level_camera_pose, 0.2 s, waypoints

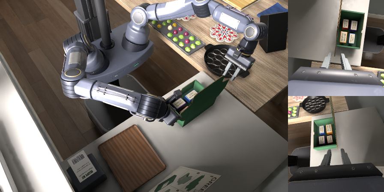R 122 845 504, 49 80 35, 55 2 -83, 31. L 379 834 696, -24 95 -21, -65 1 76, 30. Base. Camera 1034, -1 82 58, 100 1 0
R530711376549580535555502417031 L595708424476595479435501576030 B500500500

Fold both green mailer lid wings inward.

R531712375550579535558500418031
